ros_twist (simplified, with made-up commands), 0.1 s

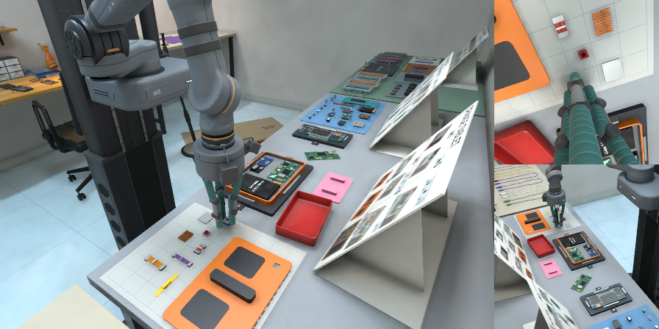R 466 -147 31, -1 1 -100, -91 -41 0, 19. Base. Camera 800 -538 488, -48 71 -52, 83 55 -2

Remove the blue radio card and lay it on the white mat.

twist: {linear: {x: -0.004, y: 0.000, z: -0.044}, angular: {x: 0.00, y: 0.00, z: 0.00}}
gripper: {position: 0.000}
cmd_vel: {linear: {x: 0.000, y: 0.000}, angular: {z: 0.00}}
